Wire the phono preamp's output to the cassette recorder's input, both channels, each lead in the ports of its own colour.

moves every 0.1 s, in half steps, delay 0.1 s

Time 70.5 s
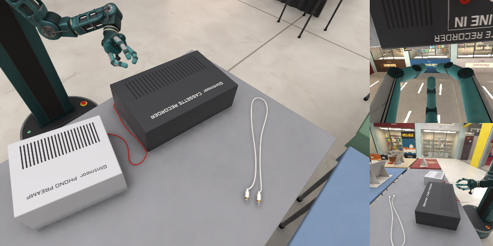C552 R454647439559511420569442543024t500480653i517510653m482510653e368644486

R500490486516520470500
R500490486514520472500
R500490486516520473500
R499492484516520473500
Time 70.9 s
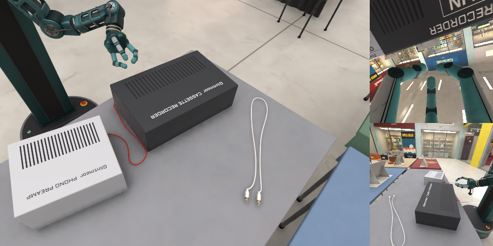C552 R454645436548509413559424525024t500480653i517510653m482510653e372641485

R500492486517522472500
R500494486517522472500
R500492486516522473500
R499494484517522475500
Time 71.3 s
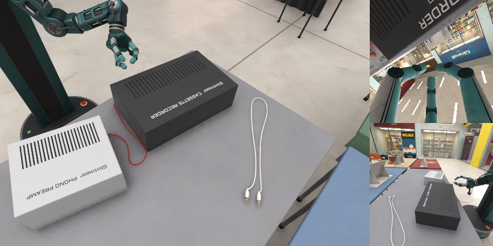C552 R453643432536512408545411506024t500480653i517510653m482510653e377638484

R500492483517522475500
R502492484516522473500
R502492484516522473500
R499494484516522473500
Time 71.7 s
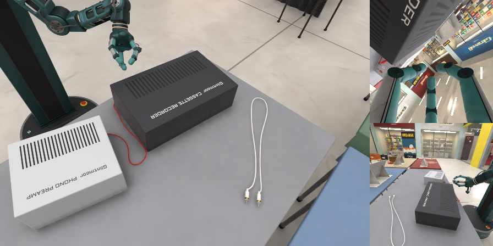C552 R453642429523517404526404489024t500480653i517510653m482510653e381635482

R499494484517522475500
R499494484517522475500
R500494483516524476500
R500494483516524476500
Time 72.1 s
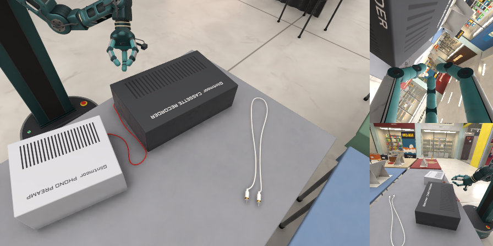C552 R453641426511526404505403475024t500480653i517510653m482510653e385632479

R500494483514524475500
R500496483516524473500
R500496483517524475500
R500496483516524476500
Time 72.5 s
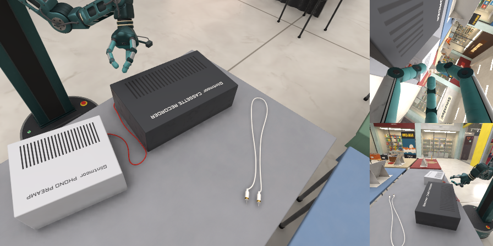C552 R452640422499536407482408465024t500480653i517510653m482510653e388628476

R500498483516524476500
R500500480516526476500
R500500480516526476500
R499498482516524476500
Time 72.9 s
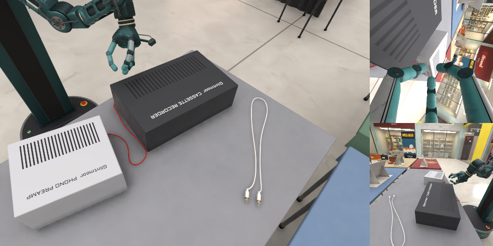C552 R452640418488549414456419460024t500480653i517510653m482510653e392624470

R499500482517524478500
R500500483516524479500
R500500489509516486500
hold
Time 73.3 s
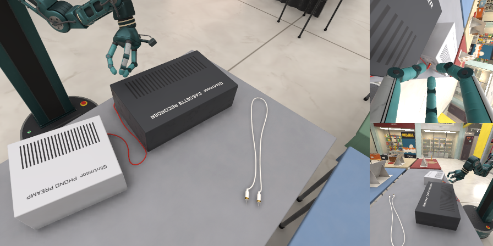C552 R452641415483560422439431461024t500480653i517510653m482510653e393622467

hold
hold
R500500492507510490500
R499500484513522482500
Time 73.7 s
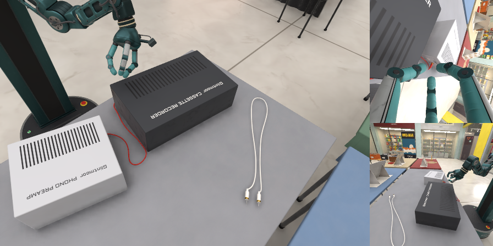C552 R452641415483561423436433462024t500480653i517510653m482510653e393622466

R500500480517526478500
R500502480517526478500
R500502480517526478500
R499502482517526478500
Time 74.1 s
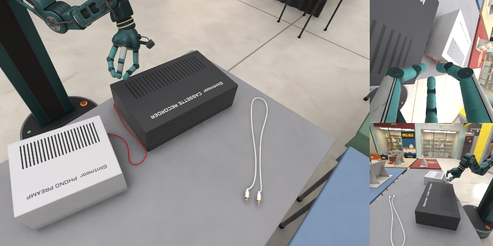C552 R452641411480572433421448467024t500480653i517510653m482510653e393620461

R499502482517526478500
R499502482516526479500
R500502480516526479500
R500502480517526478500
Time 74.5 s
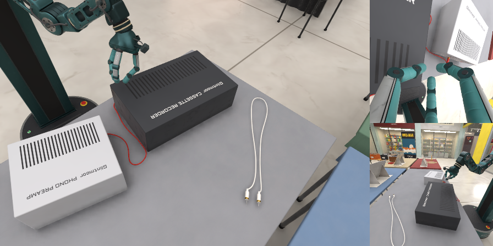C552 R452642408481583447409465479024t500480653i517510653m482510653e392619456

R499504482517528478500
R499504482519528479500
R499504482517526480500
R499504482517526480500
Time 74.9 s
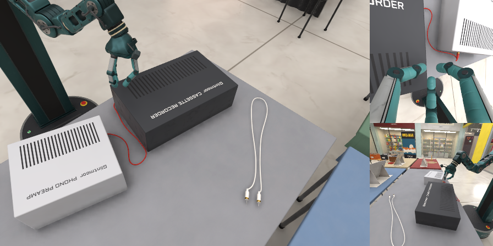C552 R452643404485591462402482495024t500480653i517510653m482510653e391618451

R497506480519526479500
R497504480519526479500
R497504480519526479500
R499504482519526479500
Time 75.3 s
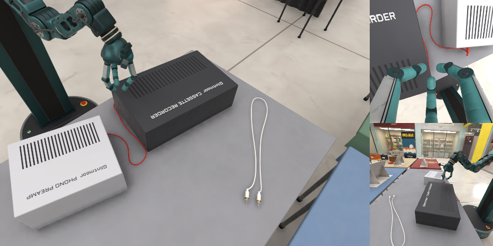C552 R452644401493597477401496512024t500480653i517510653m482510653e388618446

R499504482519526479500
R499504482517526480500
R499502487510516487500
hold
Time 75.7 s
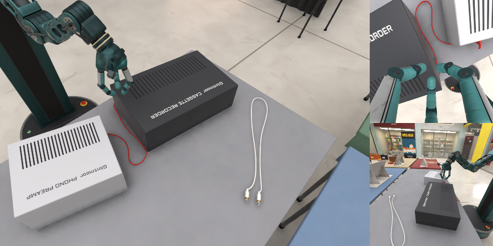C552 R452645397505599491405507531024t500480653i517510653m482510653e384619442

hold
hold
hold
hold
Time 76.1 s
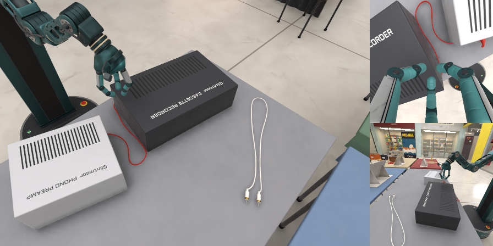C552 R452645397507599492406509534024t500480653i517510653m482510653e384619441

B504500501
B511500502
B520500503
B529500505
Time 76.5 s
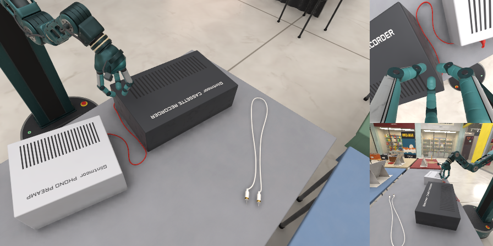C552 R453645396507599492406509533024t500480653i517510653m482510653e385619440

B537500506
B544500507
B550500508
B556501509
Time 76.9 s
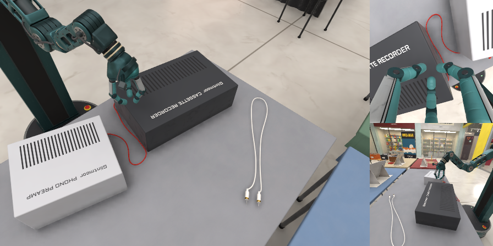C552 R465645387507599492406509532024t500480653i517510653m482510653e396619431

B560501510
B565501509
B569501509
B572501510
